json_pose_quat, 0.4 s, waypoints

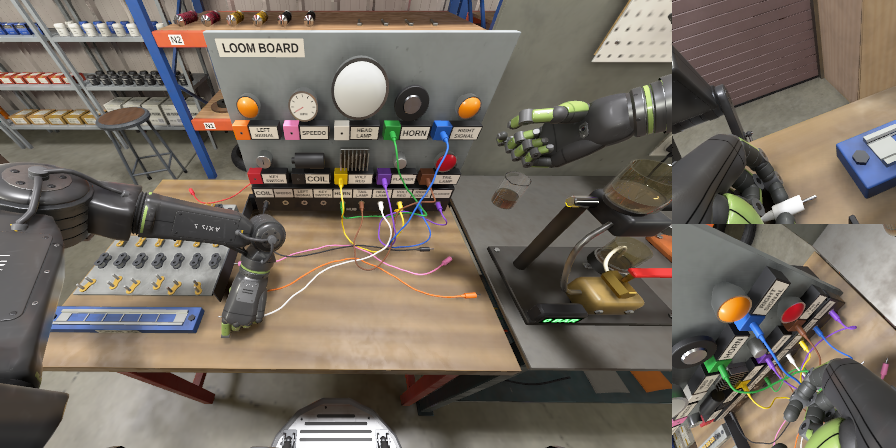R 475 -263 352, 14 98 -16, 57 -21 -80, 11, tips 18 29 106, 18 65 108, 6 44 74, -10 40 66, -22 39 60. L 317 228 -4, 1 39 -92, 100 -1 0, 1, tips 18 -35 105, 19 -57 107, 7 -45 63, -10 -42 57, -22 -41 51. Base. Head 0 47. Camera 102 -2 540, 68 0 -73, 0 -100 0
{"right": {"position": [0.475, -0.263, 0.352], "rotation": [0.600, -0.739, -0.185, -0.245], "gripper": 0.011, "thumb": [0.018, 0.029, 0.106], "index": [0.018, 0.065, 0.108], "middle": [0.006, 0.044, 0.074], "ring": [-0.010, 0.040, 0.066], "little": [-0.022, 0.039, 0.060]}, "left": {"position": [0.317, 0.228, -0.004], "rotation": [0.138, -0.696, -0.690, -0.141], "gripper": 0.001, "thumb": [0.018, -0.035, 0.105], "index": [0.019, -0.057, 0.107], "middle": [0.007, -0.045, 0.063], "ring": [-0.010, -0.042, 0.057], "little": [-0.022, -0.041, 0.051]}, "base": [0.000, 0.000, 0.000], "head": [0.000, 0.822]}

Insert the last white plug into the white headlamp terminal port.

{"right": {"position": [0.475, -0.264, 0.352], "thumb": [0.018, 0.028, 0.106], "index": [0.017, 0.065, 0.108], "middle": [0.006, 0.044, 0.075], "little": [-0.021, 0.039, 0.060]}, "left": {"position": [0.328, 0.217, 0.042], "rotation": [0.129, -0.699, -0.689, -0.144], "gripper": 0.000, "thumb": [0.019, -0.041, 0.103], "index": [0.020, -0.050, 0.104], "ring": [-0.010, -0.043, 0.055], "little": [-0.021, -0.041, 0.051]}, "head": [0.002, 0.821]}
